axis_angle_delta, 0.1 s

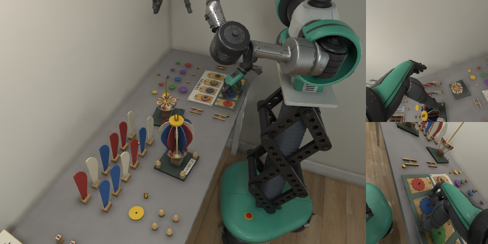R 232 -231 9, -3 8 -100, 88 48 1, 32, tips 16 14 108, 16 79 109, 6 44 68, -10 41 61, -22 40 55. L 499 -15 542, 0 0 -100, -100 0 0, 96, tips 15 12 123, 21 -106 124, 4 -106 125, -13 -107 122, -28 -104 102. Base. Camera 343 1046 975, 8 -73 -68, -99 -12 0

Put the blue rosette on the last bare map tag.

right position: 0.0 0.0 0.0; rotation: 0.91 -0.42 -0.05 0.1; gripper: 3.4; thumb: 0.1 -0.1 0.1; index: 0.0 0.0 0.0; middle: 0.0 0.0 0.0; ring: 0.0 0.1 -0.1; little: 0.0 0.0 -0.1
left position: 0.0 0.0 0.0
base: 0.0 0.0 0.0
